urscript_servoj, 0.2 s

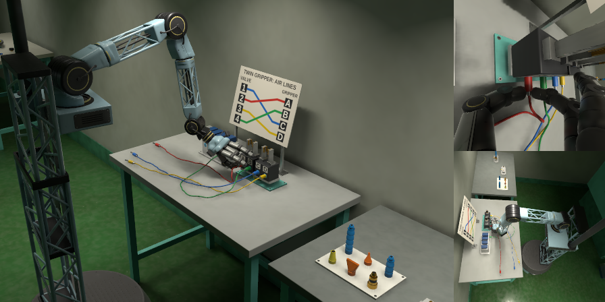R joints -11 71 -9 107 56 -41 33, 750 -131 63, 49 -58 -65, -1 -75 66, 8, tips 0 -18 159, 30 94 177, 0 13 162, -30 95 177. Torso joints 750. Base. Camera -449 -1943 1116, 48 77 -41, 85 -53 0
servoj([-0.1928, 1.2314, -0.1573, 1.8615, 0.9704, -0.7122, 0.5706])
rq_move(242)
set_thumb([0.000, -0.018, 0.159])
set_index([0.030, 0.094, 0.177])
set_middle([0.000, 0.013, 0.162])
set_ring([-0.030, 0.095, 0.177])
set_torso([0.750])
set_base([0.000, 0.000, 0.0000])

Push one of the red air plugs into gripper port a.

servoj([-0.1919, 1.2324, -0.1570, 1.8610, 0.9718, -0.7135, 0.5731])
rq_move(255)
set_thumb([0.000, -0.018, 0.158])
set_index([0.030, 0.095, 0.176])
set_middle([0.000, 0.012, 0.162])
